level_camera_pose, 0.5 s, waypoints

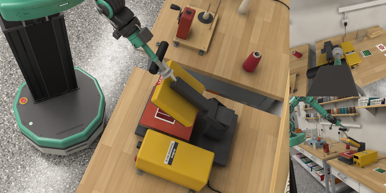R 138 823 545, 67 59 -45, -56 0 -83, 40. Camera 1206, 7 87 49, 100 -8 0
R535706386567559455444500417040

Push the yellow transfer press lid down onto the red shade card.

R528716388567557453442500418040
